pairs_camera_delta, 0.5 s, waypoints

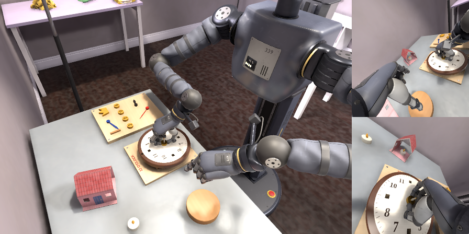R -47 107 911, -2 74 67, -97 14 -18, 10, tips 17 29 106, 18 64 108, 7 45 62, -10 43 56, -22 42 51. L 84 157 674, -16 55 82, 98 15 9, 64, tips 15 7 124, 15 -99 126, 6 -44 74, -10 -40 66, -22 -39 59. Base. Camera 726, 1 -74 -68

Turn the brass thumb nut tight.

R: position x=+0 y=+0 z=+1 rotation rx=+0.2 ry=+0.8 rz=+0.8 grip=+10 thumb thumb_x=-1 thumb_y=-8 thumb_z=+0 index index_x=-1 index_y=+8 index_z=+0 middle middle_x=+0 middle_y=-1 middle_z=+3 ring ring_x=+0 ring_y=-2 ring_z=+2 little little_x=+0 little_y=-1 little_z=+2 | L: position x=+0 y=+0 z=+0 grip=+1 thumb thumb_x=+0 thumb_y=+0 thumb_z=+0 index index_x=+0 index_y=-2 index_z=-1 middle middle_x=+0 middle_y=+0 middle_z=+0 ring ring_x=+0 ring_y=+0 ring_z=+0 little little_x=+0 little_y=+0 little_z=+0 | base forward=+0 left=+0 turn_left=+0.0
